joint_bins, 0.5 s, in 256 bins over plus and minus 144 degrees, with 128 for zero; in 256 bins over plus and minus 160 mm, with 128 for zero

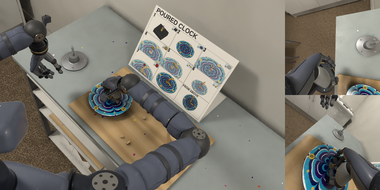R joints 68 51 -78 98 71 -49 8, 581 -181 35, 1 1 -100, 77 64 1, 17, tips 18 25 107, 18 68 108, 6 44 64, -10 42 58, -22 41 52. L joints 87 17 -79 72 83 -100 139, 599 37 147, -5 -57 -82, -7 -81 58, 32, tips 15 -23 124, 24 -70 125, 6 -70 125, -10 -41 66, -22 -39 60. Torso joints 633. Base. Camera -191 -281 1112, 60 -2 -80, 5 -100 6

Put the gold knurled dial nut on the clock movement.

129 128 129 129 129 127 128 47 128 128 128 128 129 128 128 127 130 128 128 130 128 128 130 128 128 128 128 128 128 128 86 128 128 128 128 128 128 128 128 128 128 128 128 128 128 128 128 128 128 128
